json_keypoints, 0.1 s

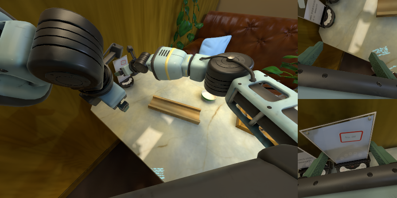R 783 32 110, 66 53 -53, 63 -77 2, 98. L 466 62 209, 47 4 -88, -64 -67 -37, 110. Base. Head -12 49. Camera 225 -15 452, 65 -13 -75, -20 -98 0
{"right": {"points": [703.5, -32.2, 173.2, 745.6, 77.3, 108.8, 820.4, -14.2, 110.7]}, "left": {"points": [410.2, 57.8, 314.8, 424.2, 18.5, 184.9, 507.8, 105.9, 232.5]}, "base": [0.0, 0.0, 0.000], "head": [-0.201, 0.849]}

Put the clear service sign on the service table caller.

{"right": {"points": [705.5, -31.6, 167.9, 751.0, 74.0, 103.9, 819.3, -9.8, 105.6]}, "left": {"points": [409.9, 57.6, 315.0, 423.9, 18.3, 185.1, 507.6, 105.7, 232.8]}, "base": [0.0, -0.1, 0.000]}
